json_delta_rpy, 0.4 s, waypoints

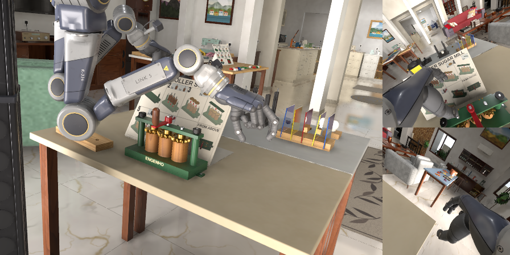R 461 -380 241, 31 -14 -94, 66 -68 32, 50, tips 15 14 125, 24 79 125, 6 79 125, -10 40 66, -22 39 60. L 383 63 294, 26 -13 -96, -83 -54 -15, 80, tips 15 1 125, 24 -94 125, 6 -94 125, -10 -40 66, -22 -39 59. Base. Camera 3 -998 479, 40 87 -30, 91 -39 10

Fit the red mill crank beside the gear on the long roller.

{"right": {"position": {"x": -0.2, "y": 0.7, "z": 0.4}, "rotation": {"roll": -0.1, "pitch": 0.0, "yaw": 0.0}, "thumb": {"thumb_x": 0.1, "thumb_y": -0.3, "thumb_z": 0.0}, "index": {"index_x": 0.0, "index_y": 0.2, "index_z": 0.0}, "ring": {"ring_x": 0.0, "ring_y": -0.1, "ring_z": 0.0}, "little": {"little_x": 0.2, "little_y": 0.0, "little_z": 0.1}}, "left": {"position": {"x": -13.2, "y": 10.2, "z": 0.3}, "rotation": {"roll": -1.1, "pitch": -1.0, "yaw": 3.0}, "thumb": {"thumb_x": 0.1, "thumb_y": -0.1, "thumb_z": 0.0}, "index": {"index_x": 0.0, "index_y": -0.2, "index_z": 0.0}, "middle": {"middle_x": 0.0, "middle_y": -0.2, "middle_z": 0.0}, "ring": {"ring_x": 0.0, "ring_y": 0.0, "ring_z": -0.6}, "little": {"little_x": 0.2, "little_y": 0.0, "little_z": 0.0}}}
